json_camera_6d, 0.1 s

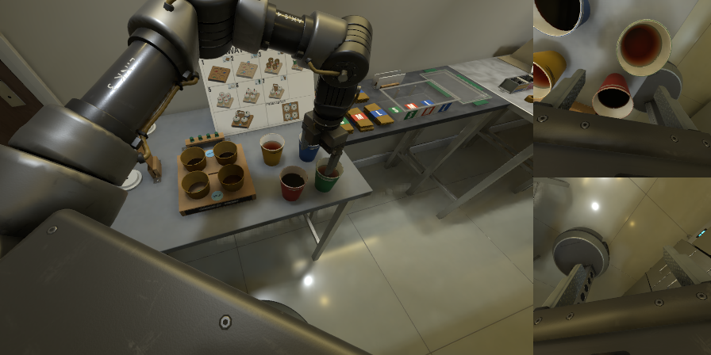R 578 197 250, 0 61 80, 92 31 -24, 110. L 138 -56 598, 0 61 79, 50 69 -52, 98. Base. Head 23 53. Camera 1379, 0 -61 -80
{"right": {"position": [0.578, 0.197, 0.250], "rotation": [0.388, -0.733, 0.559, 0.921, 0.309, -0.235], "gripper": 0.110}, "left": {"position": [0.138, -0.056, 0.598], "rotation": [0.865, -0.397, 0.308, 0.502, 0.689, -0.523], "gripper": 0.098}, "base": [0.000, 0.000, 0.000], "head": [0.399, 0.919]}

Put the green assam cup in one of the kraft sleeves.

{"right": {"position": [0.578, 0.197, 0.251], "rotation": [0.388, -0.733, 0.559, 0.922, 0.309, -0.235], "gripper": 0.110}, "left": {"position": [0.162, -0.058, 0.600], "rotation": [0.865, -0.396, 0.308, 0.502, 0.689, -0.523], "gripper": 0.098}, "base": [0.000, 0.000, 0.000], "head": [0.398, 0.919]}
